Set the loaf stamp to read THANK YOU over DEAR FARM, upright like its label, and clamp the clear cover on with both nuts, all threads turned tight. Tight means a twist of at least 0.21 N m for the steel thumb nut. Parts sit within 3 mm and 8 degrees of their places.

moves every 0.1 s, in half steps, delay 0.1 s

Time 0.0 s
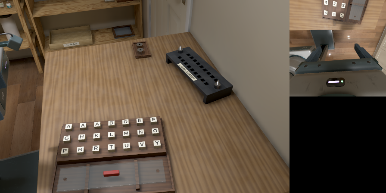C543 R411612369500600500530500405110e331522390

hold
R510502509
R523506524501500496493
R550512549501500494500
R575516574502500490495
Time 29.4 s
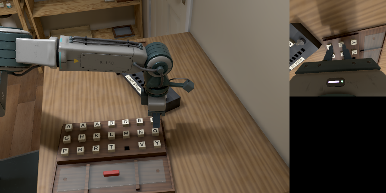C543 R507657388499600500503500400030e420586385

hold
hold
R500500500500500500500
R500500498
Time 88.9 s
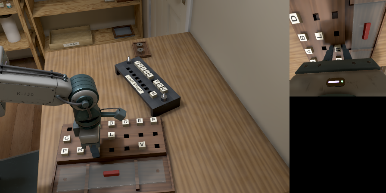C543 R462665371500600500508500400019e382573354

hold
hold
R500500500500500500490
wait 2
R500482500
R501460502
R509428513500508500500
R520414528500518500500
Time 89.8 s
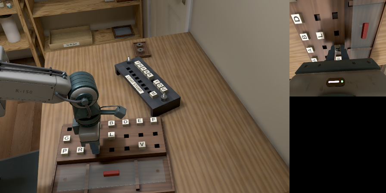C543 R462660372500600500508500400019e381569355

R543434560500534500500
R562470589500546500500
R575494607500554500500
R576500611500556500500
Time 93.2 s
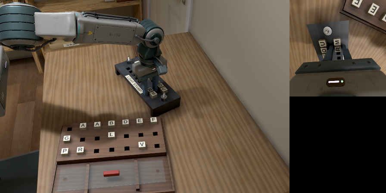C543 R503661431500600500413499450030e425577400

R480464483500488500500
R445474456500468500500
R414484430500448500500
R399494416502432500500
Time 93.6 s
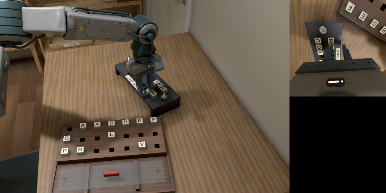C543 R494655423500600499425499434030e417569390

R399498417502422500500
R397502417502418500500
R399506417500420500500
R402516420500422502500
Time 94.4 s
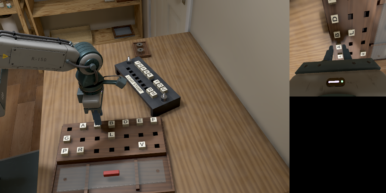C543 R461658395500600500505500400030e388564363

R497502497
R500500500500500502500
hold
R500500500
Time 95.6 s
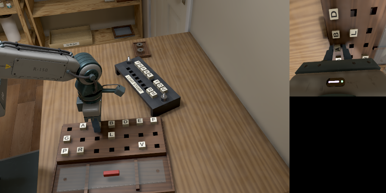C543 R460666395500600500508500400030e389567361

R500498500500500500482
hold
hold
R500500500
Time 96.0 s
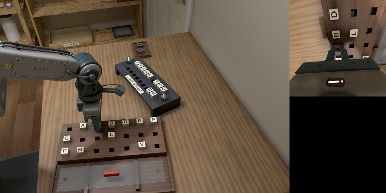C543 R460665395500600500508500400019e389567361

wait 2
R500482500500500500490
R501462502
R510430509500510500500
R521416522500522500500
R550434549500542500500
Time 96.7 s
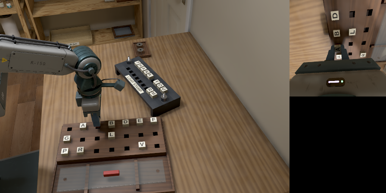C543 R461656396500600500503500400019e388561364

R574470576500558500500
R591494590500568500500
R590500594498568500500
R589500592498568500500
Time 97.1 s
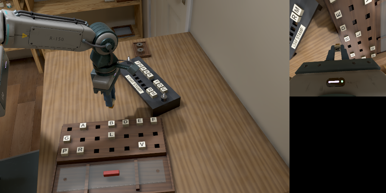C543 R474650409499600500469500405019e399560374

R589500592500568498500
R588500587500568498500
R581502582500562498500
R559508560500548500500
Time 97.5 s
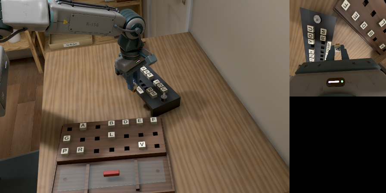C543 R491649427499600500429499430019e416565391

R535514533498532500500
R514510512500516498500
R503504505500506498500
R500500500
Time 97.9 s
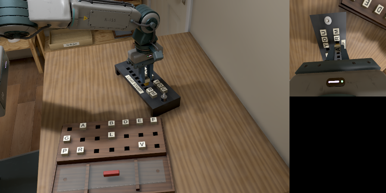C543 R500652436500600500413500450019e423570401

hold
hold
R500512500
R500524500
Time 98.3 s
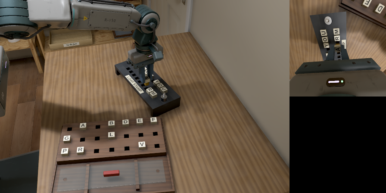C543 R500652436500600500413500450019e423570401

R500532500
R500532500
R500532500
R500528500
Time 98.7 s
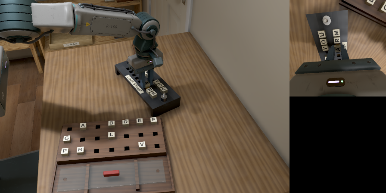C543 R500658436500600500413500450019e424573401

R500516500
hold
hold
R500500502500500500511
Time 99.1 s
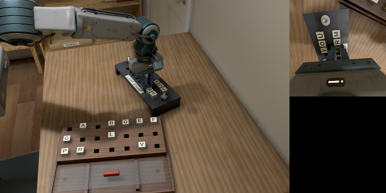C543 R500661436500600500413500450019e424574401

hold
hold
R500500500
R500490498
R500474498
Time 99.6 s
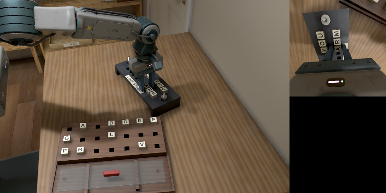C543 R500661437500600500413500450030e425574401

R504466476500484500500
R509472438500456500500
R514486402500428500500
R516496386500408500500
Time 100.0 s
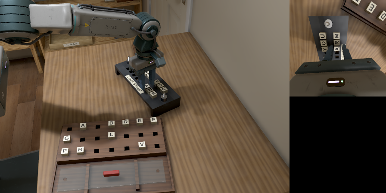C543 R501655429500600500425500434030e422574396

R516504386500398500500
R517512389500396500500
R515516405500410500500
R509518430500434500500
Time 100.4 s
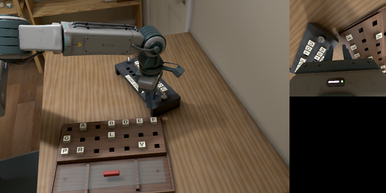C543 R505656406500600500484500401030e420582386

R506512460500462500500
R502506484498482500500
hold
R499498504
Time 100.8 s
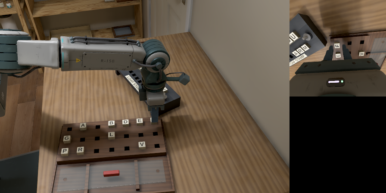C543 R506659398500600500508500400030e420585385

R500498502
hold
hold
R500506502
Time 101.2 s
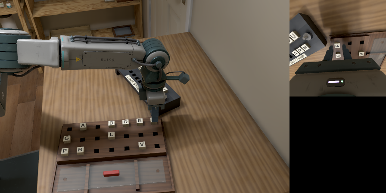C543 R506658399500600499508499400030e420585385

R500514502
R500526502
R500530502
R500528502
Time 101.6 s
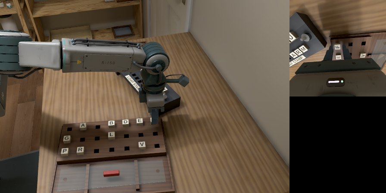C543 R506663399500600499508499400030e420587385

R500520502
R498510500
hold
hold
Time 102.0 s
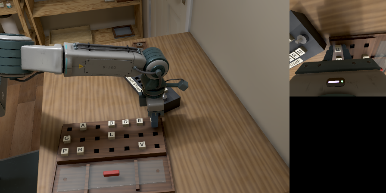C543 R506666399500600499508499400030e421588385

R500500500500502500482
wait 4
R500500500500500500490
hold
hold
R500484500
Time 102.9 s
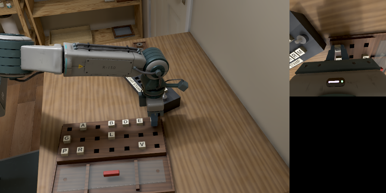C543 R506665399500600499507499400019e421588385

R500464502500502500500
R499432512500514500500
R495416530500530500500
R488432567500554500500
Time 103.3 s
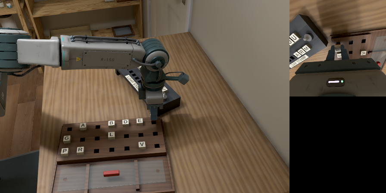C543 R506656400500600500501500400019e420584385

R479468602500574500500
R476494622500584500500
R476498624502588500500
R475500617502586500500
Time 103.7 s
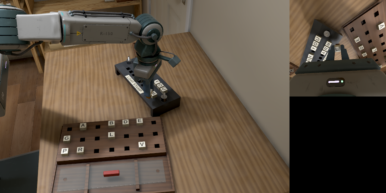C543 R501650421500600499452499412019e420574391

R479502610502580500500
R484508581500560500500
R490514547500540500500
R496510517500520500500
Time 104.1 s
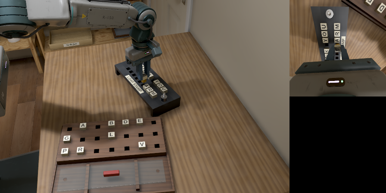C543 R498651440500600499417499445019e422569401

R499504506
R500500500500502500500
hold
hold
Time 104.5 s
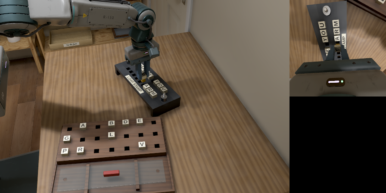C543 R497652442500600500413500450019e422569402

R500510500
R500522500
R500532500
R500532500
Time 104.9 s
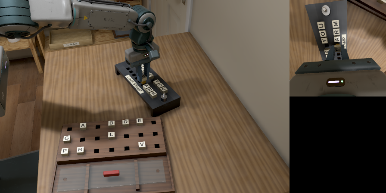C543 R497656441500600499413500450019e423571402

R500530502
R500526500
R500516500
hold
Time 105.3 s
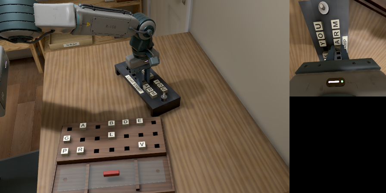C543 R497661441500600499413500450019e424573402

hold
R500500500500500500511
hold
hold
hold
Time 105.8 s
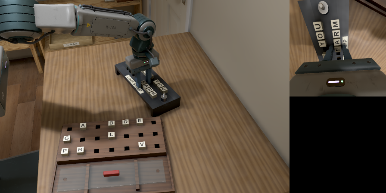C543 R497661441500600499413500450030e424573402

R500498500
R498482500
R494466492500498500500
R471464458500488500500
R447476421500476500500
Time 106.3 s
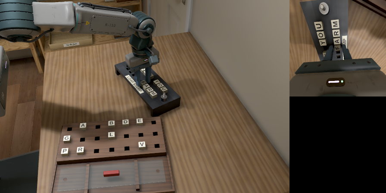C543 R497658441500600500413500450030e423571401

R429490394500462500500
R426496389502452500500
R424500389502446500500
R424500389500446500500
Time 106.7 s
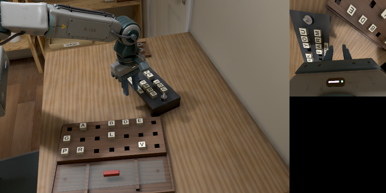C543 R483655420500600500431500427030e407563380

R424500389500446502500
R426500389500444502500
R424504389500444502500
R424506389500446500500
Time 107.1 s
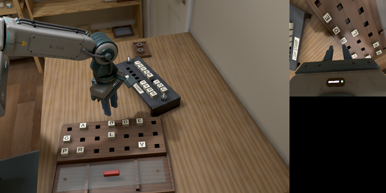C543 R470655400500600500459500409030e394562368

R427512394500446500500
R432516399500450500500
R447516421500460502500
R465510448500474502500
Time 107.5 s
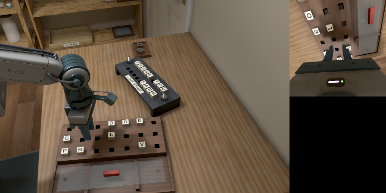C543 R455657378500600500496500400030e377563356

R483506477500486502500
hold
hold
hold
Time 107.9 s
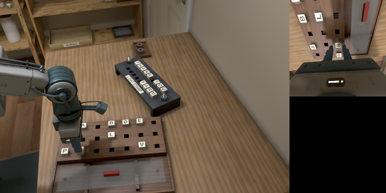C543 R450658371500600500508500400030e371565353

R500506498
R501514496
R501526496
R500532498
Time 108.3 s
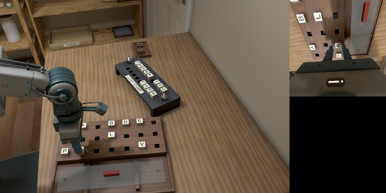C543 R450660370499600500508500400030e372565353

R500528500
R500520500
R500510500
hold
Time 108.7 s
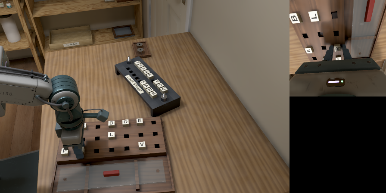C543 R450665370499600500508500400030e373569352

hold
R500498500500500498482
hold
hold
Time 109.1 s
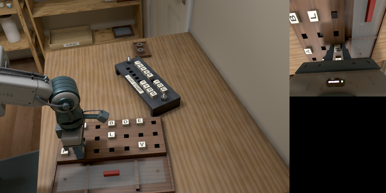C543 R450666370500600500508500400019e373569352

R500500500
hold
R500500500500500500490
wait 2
R500480500
R501456502
R508426518500506500500
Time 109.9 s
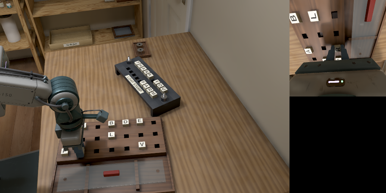C543 R450665370500600500508500400019e372568352

R519414540500514502500
R539436576500528502500
R555474604500540500500
R563498621500546500500
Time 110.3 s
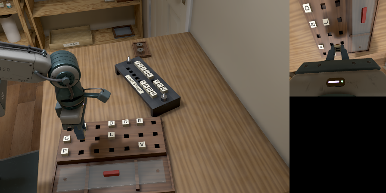C543 R455649381500600500494500400019e379559360

R563500622500548500500
R561500622500548500500
R561500622500548500500
R561500622500548500500
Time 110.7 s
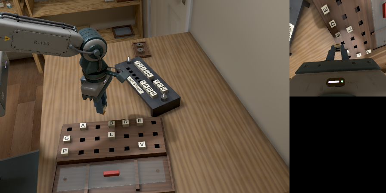C543 R468650405499600500462500408019e396557374

R561500622500550498500
R561500620500550498500
R563500621500548498500
R561500620500546500500
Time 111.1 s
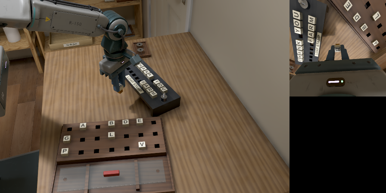C543 R480650430500600500433500426019e412559391

R557502613500544500500
R541508584498536500500
R524514551500524498500
R512512519500512498500
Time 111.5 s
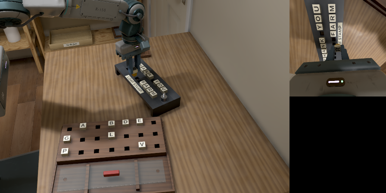C543 R490650450499600500416499446019e420563404

hold
hold
hold
R500510500
